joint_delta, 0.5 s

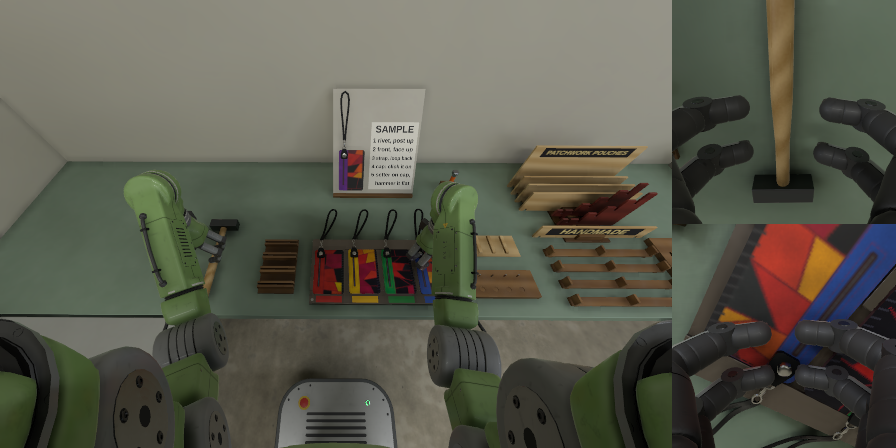R joints 8 -15 61 61 125 140 -7, 478 -260 841, -2 -2 -100, -56 83 0, 15, tips 18 -15 130, 18 15 131, -18 16 131, -18 -15 131. L joints 23 -8 56 70 105 164 -10, 459 362 892, -1 1 -100, 4 100 1, 45, tips 18 31 131, 18 -31 131, -18 -30 130, -18 31 130. Torso joints 700. Base. Head 0 54. Camera 105 0 1537, 58 0 -81, 0 -100 0

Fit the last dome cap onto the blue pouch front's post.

R488518523453452537480485t500507501i500491500m500491500r500509500 L500500500500500500500501t500500500i500499500m500499500r500501500
